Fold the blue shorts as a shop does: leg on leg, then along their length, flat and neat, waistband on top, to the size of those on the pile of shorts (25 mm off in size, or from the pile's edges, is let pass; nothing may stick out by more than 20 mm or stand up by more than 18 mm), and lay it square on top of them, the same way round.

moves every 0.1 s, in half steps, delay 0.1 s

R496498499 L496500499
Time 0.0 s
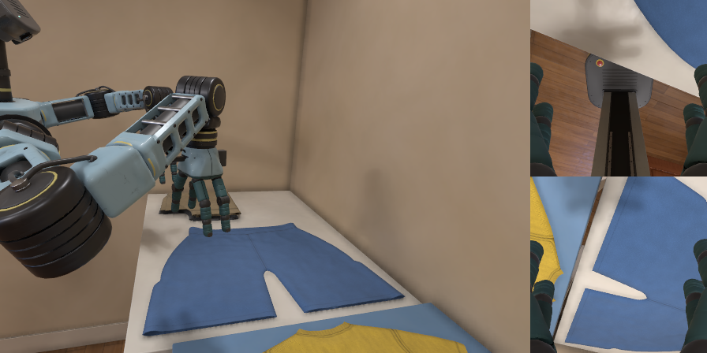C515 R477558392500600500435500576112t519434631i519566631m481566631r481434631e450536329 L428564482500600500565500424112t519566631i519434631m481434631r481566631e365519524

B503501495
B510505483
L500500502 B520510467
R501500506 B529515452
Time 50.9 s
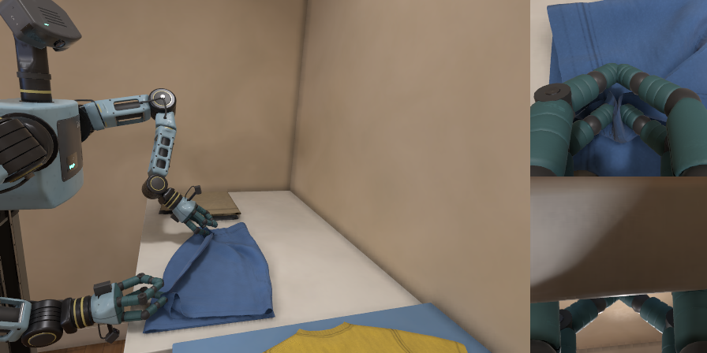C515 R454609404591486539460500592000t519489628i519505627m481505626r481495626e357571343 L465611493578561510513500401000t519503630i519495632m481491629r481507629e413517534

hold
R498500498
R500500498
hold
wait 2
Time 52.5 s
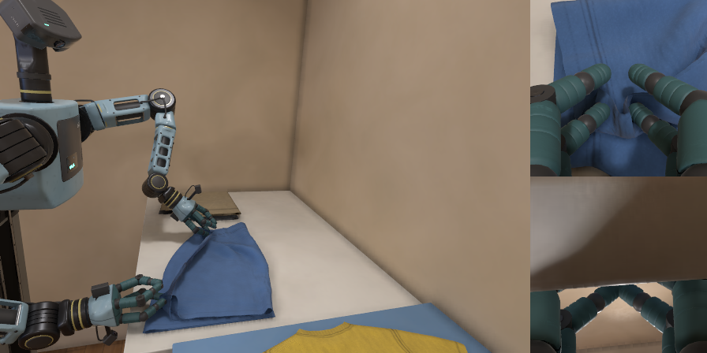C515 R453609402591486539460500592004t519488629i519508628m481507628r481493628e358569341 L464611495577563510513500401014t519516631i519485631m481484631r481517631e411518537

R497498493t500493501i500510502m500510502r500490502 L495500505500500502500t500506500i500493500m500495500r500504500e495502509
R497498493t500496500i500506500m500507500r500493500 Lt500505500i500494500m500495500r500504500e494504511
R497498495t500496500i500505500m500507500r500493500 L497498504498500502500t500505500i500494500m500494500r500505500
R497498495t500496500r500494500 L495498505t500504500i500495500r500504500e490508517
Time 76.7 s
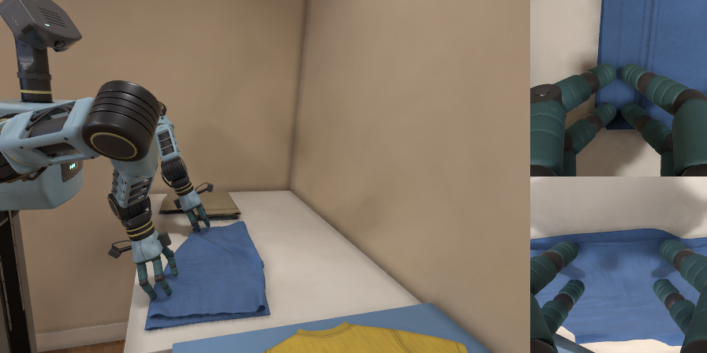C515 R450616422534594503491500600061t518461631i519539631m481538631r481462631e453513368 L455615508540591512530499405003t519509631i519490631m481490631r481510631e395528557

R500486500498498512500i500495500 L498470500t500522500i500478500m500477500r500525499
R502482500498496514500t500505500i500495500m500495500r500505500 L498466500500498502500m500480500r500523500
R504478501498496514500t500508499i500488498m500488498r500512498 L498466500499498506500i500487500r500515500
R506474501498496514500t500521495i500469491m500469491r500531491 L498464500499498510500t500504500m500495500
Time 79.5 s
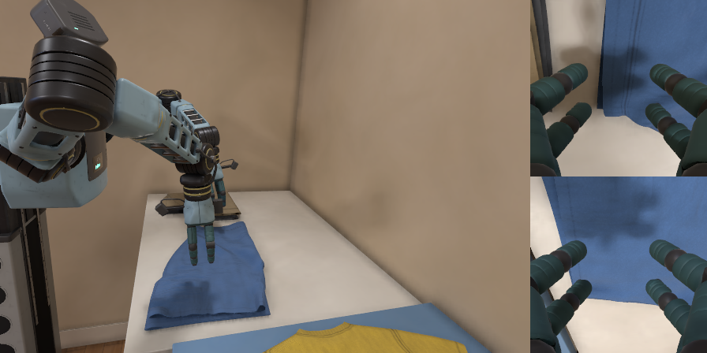C515 R476591418508600502476500597047t518468631i519531631m481532631r481468631e448502352 L470592509516599506533500406047t519532631i519469631m481468631r481532631e414517562

B542505480
B532504485
B521503490
hold
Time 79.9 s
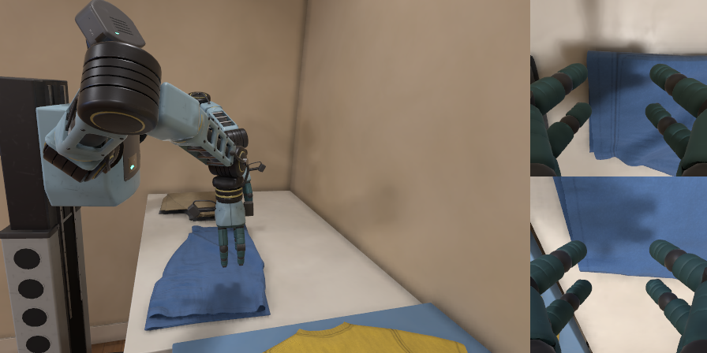C515 R492591418508600502481500598047t518468631i519531631m481532631r481468631e459502354 L491592510516599505527501404047t519532631i519469631m481468631r481532631e438517566

hold
hold
hold
hold
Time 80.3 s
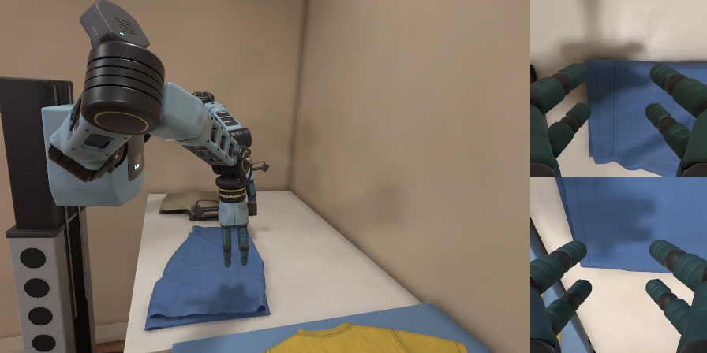C515 R492591418508600502482500598047t518468631i519531631m481532631r481468631e460502354 L492592510516599505527500404047t519532631i519469631m481468631r481532631e440516567

hold
hold
hold
hold
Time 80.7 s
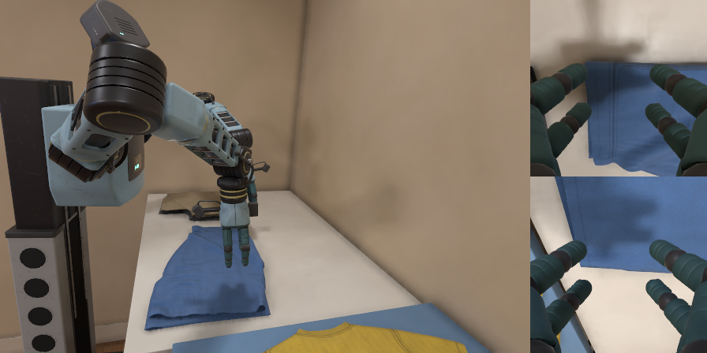C515 R493591418508600502482500598047t518468631i519531631m481532631r481468631e460502355 L493592510516599505527501404047t519532631i519469631m481468631r481532631e441517566

hold
hold
hold
R501498496500502500500
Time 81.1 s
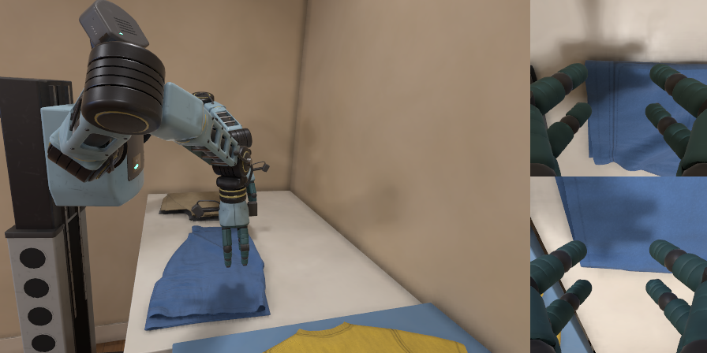C515 R493591418508600502482500598047t518468631i519531631m481532631r481468631e460502355 L493592510516599505527501404047t519532631i519469631m481468631r481532631e441517567

R504494488502508498500
R512490475503516496500
R518486462505524495500e470508469
R521484451507532495500e459514462
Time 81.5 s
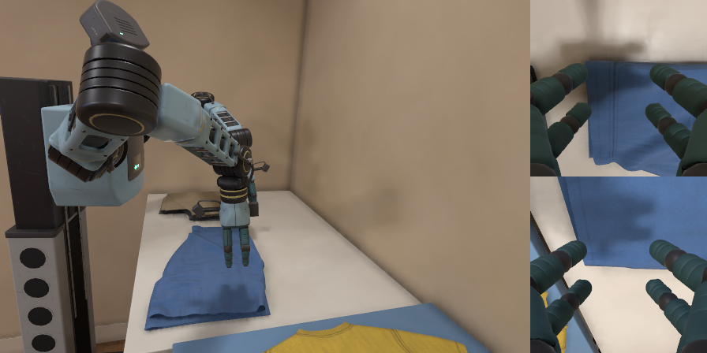C515 R494590416509600503486499599047t518468631i519531631m481532631r481468631e459503353 L493592510516599505527500404047t519532631i519469631m481468631r481532631e441517567

R524484443513540496500e448522452
R523486441517546496500e443538447
R518490444522550499500e441556445
R511498455526550502500e443572447
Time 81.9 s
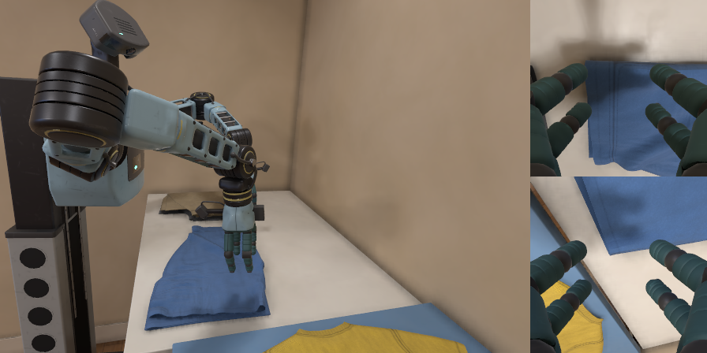C515 R499588407512599507509491599047t518468631i519531631m481532631r481468631e450507344 L493592510516599505527500404047t519532631i519469631m481468631r481532631e441517567

R506506475534548505500e446594452
R501512504539544508500e457608461
R497516538545538513500e477624478 Le502502498
R493516578546526515500e502636498
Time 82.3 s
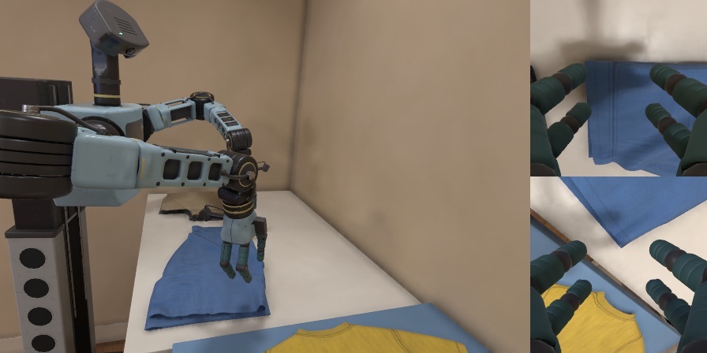C515 R501588402514596523538473589047t518468631i519531631m481532631r481468631e440523335 L493592510516599505527500404047t519532631i519469631m481468631r481532631e441517567

R487512615548514519500e526644518
R480500655546500519500e558638545
R467484685542486518500e585622569
R453468703533472513500e606598592
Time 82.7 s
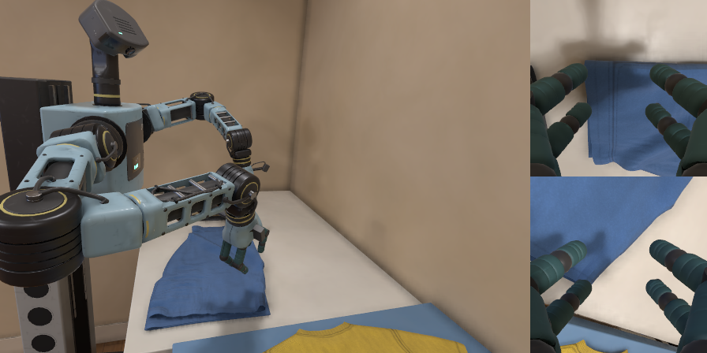C515 R499590420508587548551455573047t518468631i519531631m481532631r481468631e443547337 L493592510516599505527501404047t519532631i519469631m481468631r481532631e441517567

R432454708523460509500e621564610
R410448701512452502500e629528628
R393452681499446494500e626494637
R381464655488446486500e617462644
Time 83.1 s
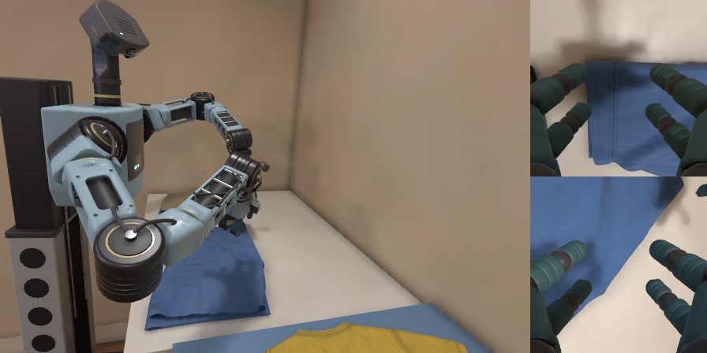C515 R491585452493579561542447574047t518468631i519531631m481532631r481468631e463560356 L493592510516599505527501404047t519532631i519469631m481468631r481532631e441517567

R377480622477448478500e601436644
R386498591470452471500e581416641
R401514558465456465500e560402632
R422528533463462460500e539398619
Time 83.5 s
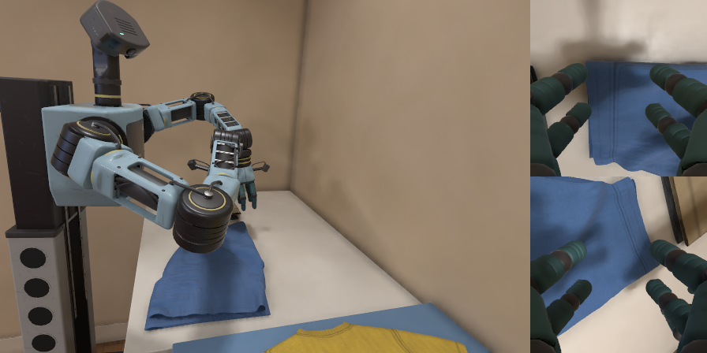C515 R468580480483587546508455589047t518468631i519532631m481532631r481468631e482551381 L493592510516599505527501404047t519532631i519469631m481468631r481532631e441517567

R446536512462470458500e523400606
R466538497464476458500e506406598
R484536488467482461500e496418582
R496530483473488466500e491430565
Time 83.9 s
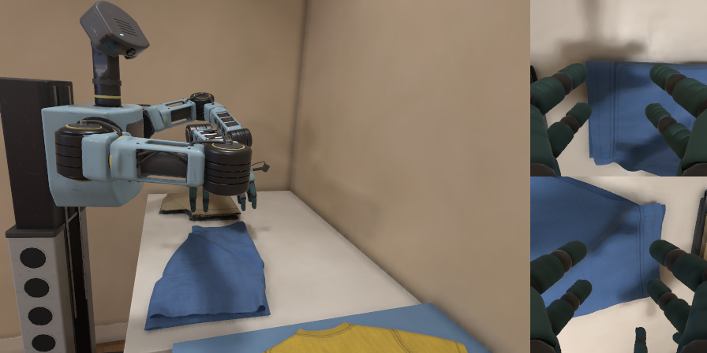C515 R457586484499598522480478596047t518468631i519532631m481532631r481468631e488533401 L493592510516599505527501404047t519532631i519469631m481468631r481532631e441517567

R505526482478492471500e489446551
R508518485485494478500e489460537
R505510491490496484500
hold
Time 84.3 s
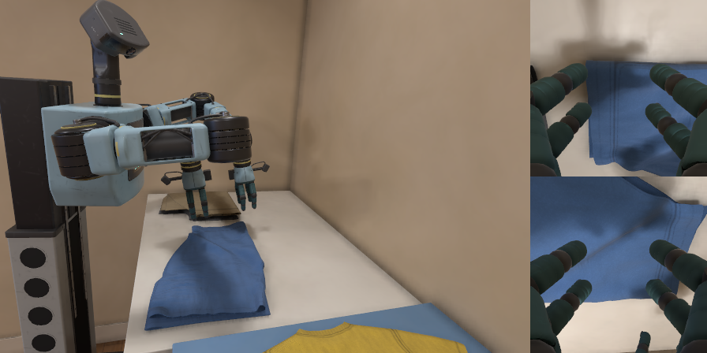C515 R458591481517598508472497596047t518468631i519532631m481532631r481468631e486523412 L493592510516599505527500404047t519532631i519469631m481468631r481532631e441517567

R501500496
hold
hold
hold
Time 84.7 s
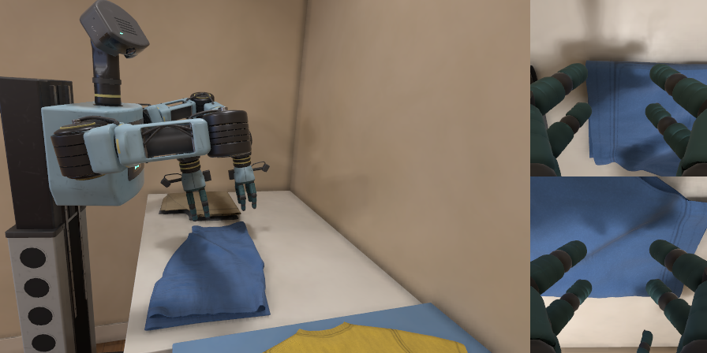C515 R459592480520598506471500596047t518468631i519532631m481532631r481468631e486521413 L493592510516599505527500404047t519532631i519469631m481468631r481532631e441517567

hold
hold
R496500497
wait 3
R497500510 L496504499500500502500
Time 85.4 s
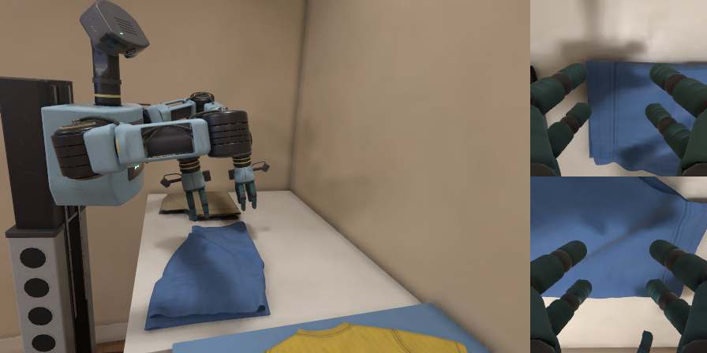C515 R459592480520598506471500596047t518468631i519532631m481532631r481468631e486521413 L493592510516599505527500404047t519532631i519469631m481468631r481532631e441517567

R495502521 L492510501
R493504533 L489516505499502504500
R493506537500502500500 L487518506499502506500
R492510539 L489520506497502506500
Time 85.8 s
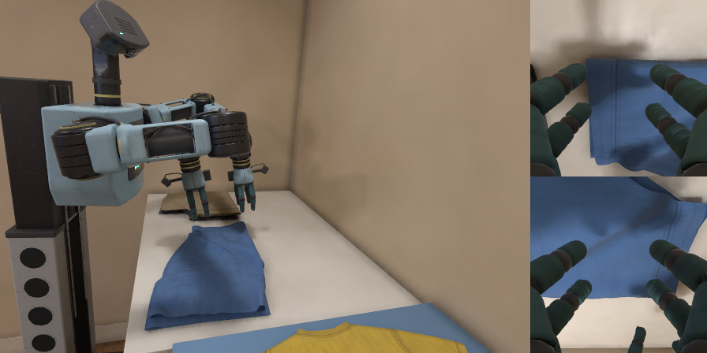C515 R458592485520598506471500596047t518468631i519532631m481532631r481468631e485522416 L492594511514599505526501403047t519532631i519469631m481468631r481532631e441517567

R492512541 L489522505497500506500
R492516541502502500500 L488524502497502506500
R492518541 L487526504499502508500
R494522540502502500500 L490526503499502508500
